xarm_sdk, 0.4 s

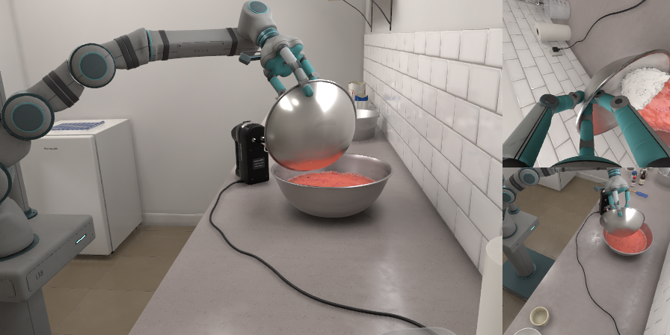R 767 178 323, 50 -59 -63, 7 76 -65, 0, tips 0 -12 178, 7 4 178, -6 6 178. Camera 787 -850 451, -15 95 -28, 99 14 -5
arm.set_servo_cartesian([767.4, 177.6, 323.0, -134.3, 24.8, -162.0])
arm.set_gripper_position(0)
arm.move_thumb(0.0, -11.9, 178.4)
arm.move_index(7.4, 3.8, 177.6)
arm.move_middle(-5.8, 5.5, 177.6)

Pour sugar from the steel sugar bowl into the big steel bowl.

arm.set_servo_cartesian([775.7, 134.3, 317.5, -153.4, 23.8, -170.0])
arm.set_gripper_position(78)
arm.move_thumb(0.0, 10.7, 164.1)
arm.move_index(-19.4, -10.8, 156.3)
arm.move_middle(19.0, -11.1, 156.3)
